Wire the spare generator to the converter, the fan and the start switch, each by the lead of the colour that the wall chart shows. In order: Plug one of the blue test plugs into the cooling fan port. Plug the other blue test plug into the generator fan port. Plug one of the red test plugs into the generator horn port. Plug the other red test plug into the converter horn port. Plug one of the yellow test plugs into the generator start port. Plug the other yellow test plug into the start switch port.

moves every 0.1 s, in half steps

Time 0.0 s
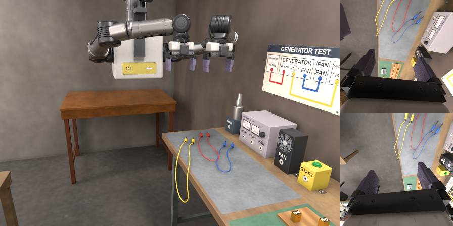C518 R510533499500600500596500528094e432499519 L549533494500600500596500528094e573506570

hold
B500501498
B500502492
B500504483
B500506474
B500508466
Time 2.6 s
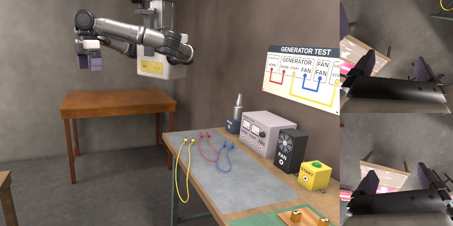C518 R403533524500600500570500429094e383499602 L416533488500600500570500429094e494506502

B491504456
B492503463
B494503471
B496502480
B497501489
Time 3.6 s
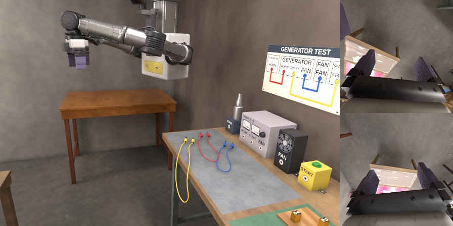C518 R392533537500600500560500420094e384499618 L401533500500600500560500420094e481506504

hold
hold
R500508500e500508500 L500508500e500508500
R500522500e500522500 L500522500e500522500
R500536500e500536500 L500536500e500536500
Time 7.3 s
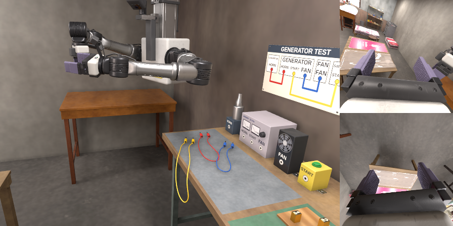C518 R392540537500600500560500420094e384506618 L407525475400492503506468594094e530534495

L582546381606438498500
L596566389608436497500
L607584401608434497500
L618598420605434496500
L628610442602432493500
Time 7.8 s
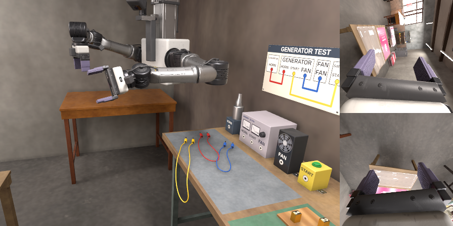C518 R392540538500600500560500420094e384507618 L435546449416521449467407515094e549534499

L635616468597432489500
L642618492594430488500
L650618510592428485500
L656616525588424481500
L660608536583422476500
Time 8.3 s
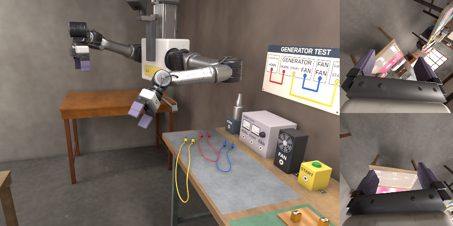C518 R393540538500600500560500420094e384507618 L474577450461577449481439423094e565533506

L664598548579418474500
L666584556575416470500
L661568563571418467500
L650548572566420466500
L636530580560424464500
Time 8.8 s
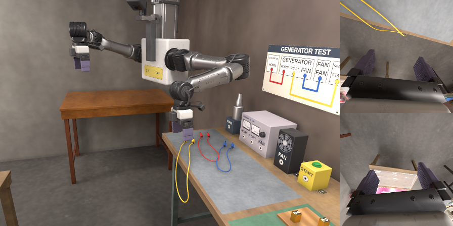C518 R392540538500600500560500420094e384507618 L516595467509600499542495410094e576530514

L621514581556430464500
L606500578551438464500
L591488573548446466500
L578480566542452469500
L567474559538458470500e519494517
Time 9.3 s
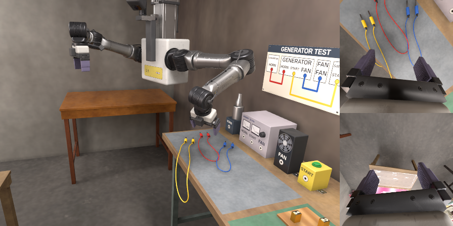C518 R392540538500600500560500420094e384507618 L542593488524583550583509445094e582525519

L554472552535464473500e515496515
L544472542531470478500e510494510
L537476534528476480500e511496512
L530476529522480483500
L523480524517484486500
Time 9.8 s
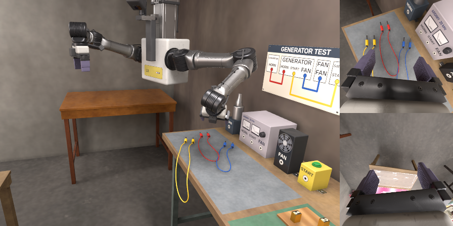C518 R392541538500600500560500420094e384507618 L552586498523563574595502469094e586524523

L516484516513488490500
L510490510509494492500
L505494504505496497500
hold
L502500499500500500500
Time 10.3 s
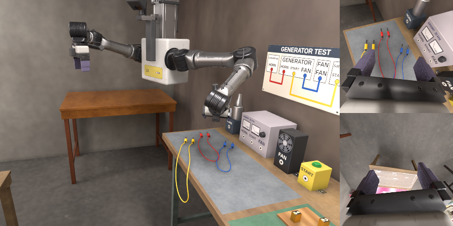C518 R392540538500600500560500420094e384507618 L554584500521557579597500474094e587523524

hold
hold
L523526508500502500460
L547554515500502500460e498480501
L563578522500502500460e493480495
L567594522500504500460
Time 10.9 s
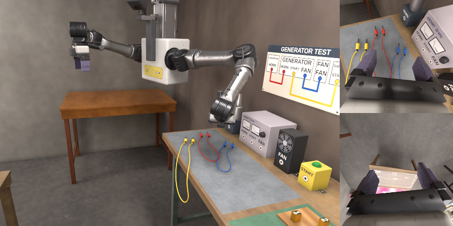C518 R393540538500600500560500420094e384507618 L563594503522557579596500473083e586521524

L566604520500504500460
L562602520500504500460
L550586516497504499462
L537566509
L521536504
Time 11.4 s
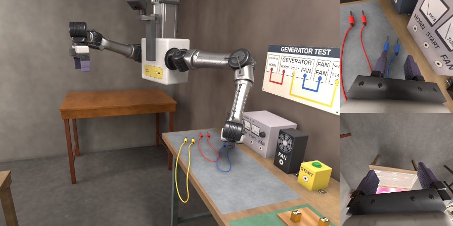C518 R392540538500600500560500420094e384507618 L577618507525557578595500470038e581527518

L506512503
hold
hold
L504502516
L511504535
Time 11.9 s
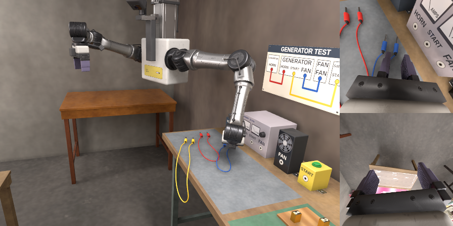C518 R392540537500600500560500420094e384507618 L578620509525558578595500470027e581527518

L517510548500502500500
L516520546
L510528534
L505532520
L502530508
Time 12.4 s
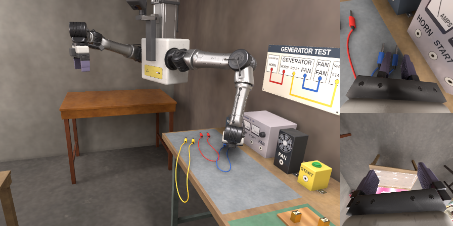C518 R392540538500600500560500420094e384507618 L581626519526558578595500469027e581526518

L502522503
L500512500
L500504500
hold
L500502500500500500500
L500502500500500500473
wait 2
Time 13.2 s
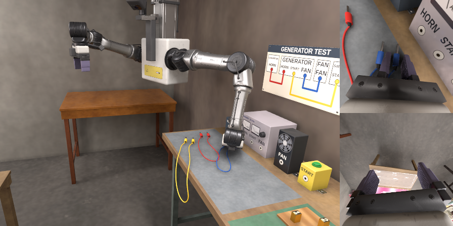C518 R393541537500600500560500420094e384507618 L582628519526557578595500469027e580528517

hold
hold
hold
L503498496500502500500
L507478480500508500500
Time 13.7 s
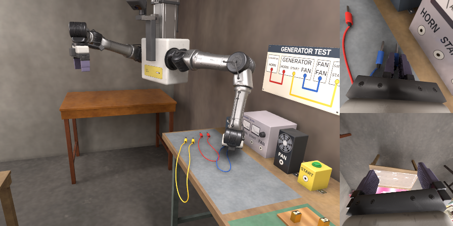C518 R392541538500600500560500420094e384507618 L582628519526557578595500468013e580528517

L513458458500516500500
L522456428500534500500
L528466406500550500500
L532478393500556500500
L535488386500554500500
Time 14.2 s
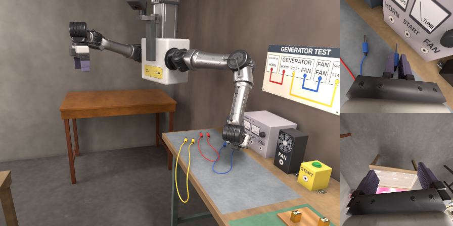C518 R392540538500600500560500420094e384507618 L588619499549558565580501439013e579528516

L538496384500554500500
L541500385499554498500
L543506389499558498500
L544510398500558500500
L547514423500546500500
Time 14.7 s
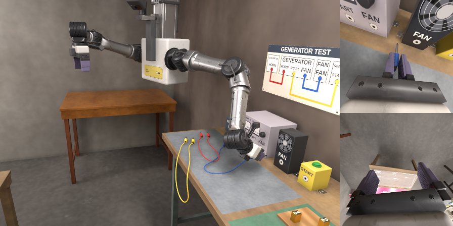C518 R392540538500600500560500420094e384507618 L599619470574557535541501409013e573535511

L543516451497532499500
L528510475
L509504492500506500500
L501502497
hold
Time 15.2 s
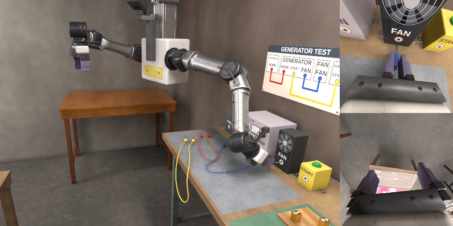C518 R392540538500600500560500420094e384507618 L605621463579557523528500404013e571537510

hold
L507500501
L516500500
L520500503
L520500507
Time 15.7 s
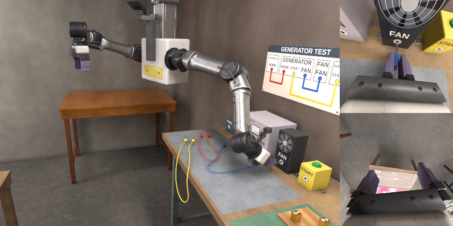C518 R392540538500600500560500420094e384507618 L607621463579557523528500404013e571537511

L524500510
L528498509
L528498509
L528496509
L530494508
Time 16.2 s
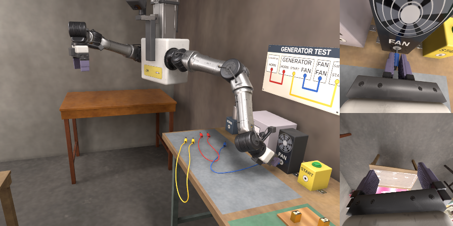C518 R392540537500600500560500420094e384507618 L612621465578558523528500404014e573536511

L525494507
L527496508
L528496509
L530496508
L530496508
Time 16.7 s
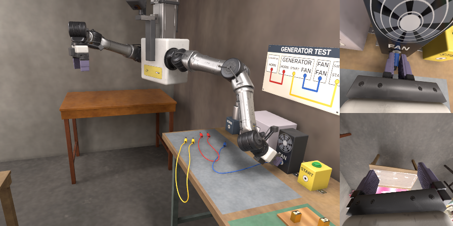C518 R392540537500600500560500420094e384507618 L614621466578559523528500404013e573535512

L525496507
hold
L509498504
L500500500
L497500499501500497500
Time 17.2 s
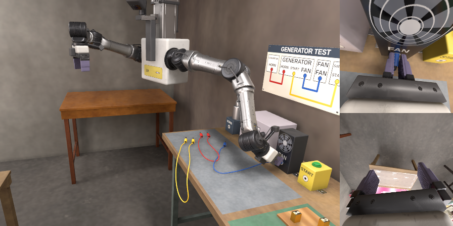C518 R393540537500600500560500420094e384507618 L615621466578558523528500404013e573536512

hold
hold
L500502500500500500515
hold
hold
hold
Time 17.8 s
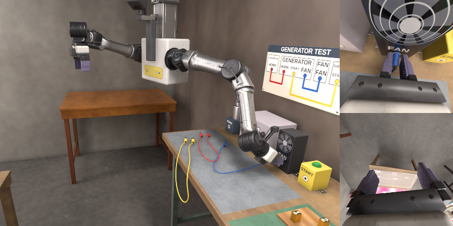C518 R393540538500600500560500420094e384507618 L615622466578558523528500404025e573536512

hold
hold
L485488506500498500500
L460472515500494500500
L439466534500480500500
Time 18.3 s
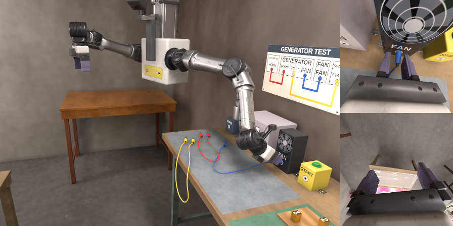C518 R392540538500600500560500420094e384507618 L611619467578558524529500404028e575533513

Re500500500 L427474557500460500500e516484512
L417486576500446500500
L415496586502442499500
L417502593502442499500
L418506594501442502500
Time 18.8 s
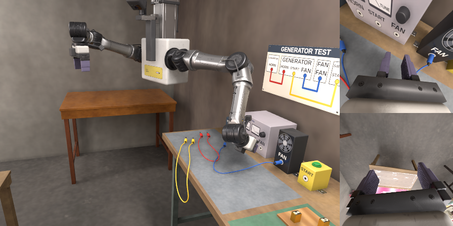C518 R392540538500600500560500420094e384507618 L590615487561558555567499426028e578529515

L419512593501440502500
L420516591502440499500
L428516580502448499500
L439516564501460502500
L459512541501474502500
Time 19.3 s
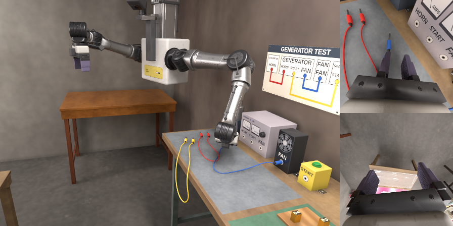C518 R392540538500600500560500420094e384507618 L571619508530558576593500464028e580527517

L481506520
hold
hold
hold
L505502518e512500509
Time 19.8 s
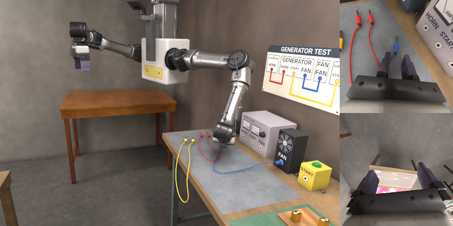C518 R392540538500600500560500420094e384507618 L569620511526558578595500468028e580527517

L512504537e515490515
L516512549e510488510
L517520548e505496504
L510528534
L506532519
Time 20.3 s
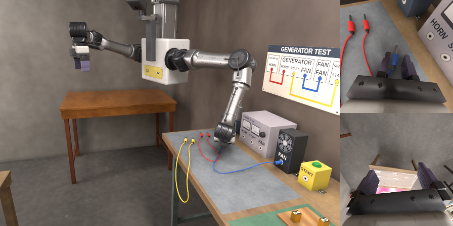C518 R393541538500600500560500420094e384507618 L572625521526558578595500468028e582526519

L502530508
L502522503
L500512500
hold
hold
L500502500500500500472
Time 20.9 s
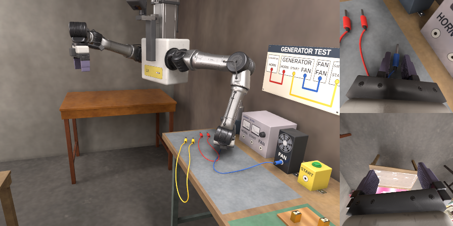C518 R393541537500600500560500420094e384507618 L572628522526557578595500468028e580529517

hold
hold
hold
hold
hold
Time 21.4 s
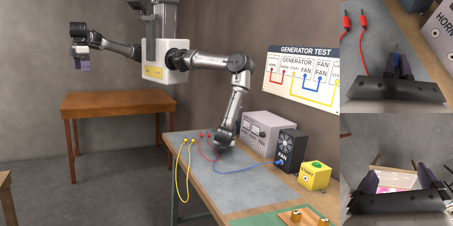C518 R393540537500600500560500420094e384507618 L573628522526557578595500469013e580529517

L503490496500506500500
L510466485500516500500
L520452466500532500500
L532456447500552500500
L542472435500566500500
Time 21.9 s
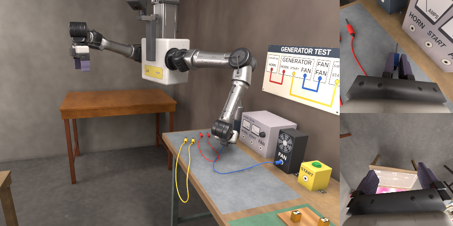C518 R393540537500600500560500420094e384507618 L578620514547558567582500442015e582525519

L547486428499570498500
L553496427499570498500
L555504430500572500500
L554510445500562500500
L551516464499544498500
